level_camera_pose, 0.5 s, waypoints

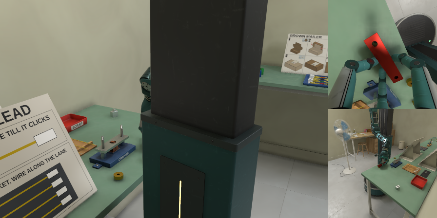R -30 482 1048, 3 100 -2, 4 -3 -100, 30, tips 0 -18 151, 29 17 153, -16 9 150. Base. Camera 514, 0 34 94, 100 -1 0
R492620512503600498504497400030t500500500i500500500m500500500 B500500500

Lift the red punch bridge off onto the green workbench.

R493618512504600498504497400045t500489501i506504500m491506501
